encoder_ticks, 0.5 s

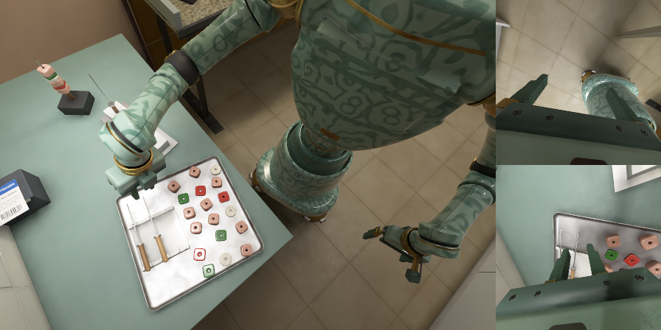R joints 53 37 -29 95 88 -131 -8, 582 -323 850, 24 -9 -97, -96 14 -25, 32. L joints -8 34 -4 124 71 -120 62, 305 323 674, 0 0 -100, 0 -100 0, 110. Torso joints 247. Base. Camera 606 -28 1413, -37 -19 -91, -54 84 5
2656,2464,1716,3128,3048,554,1953,32,1951,2435,2003,3463,2857,682,2758,110,247,0,0,2048

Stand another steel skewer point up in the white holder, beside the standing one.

2735,2336,1737,2903,3040,663,1982,32,1952,2435,2003,3463,2857,683,2757,110,247,0,0,2048
